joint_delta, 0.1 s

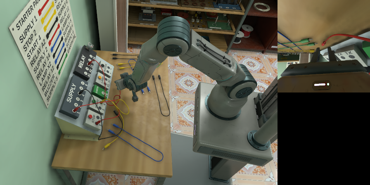R joints -22 48 -22 124 52 -29 2, 576 -102 838, 52 -54 -66, 71 70 -1, 26. Torso joints 535. Base. Camera 366 653 1692, 9 -63 -77, -98 -20 6

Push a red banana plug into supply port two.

R495506496493521504499500 B500500500
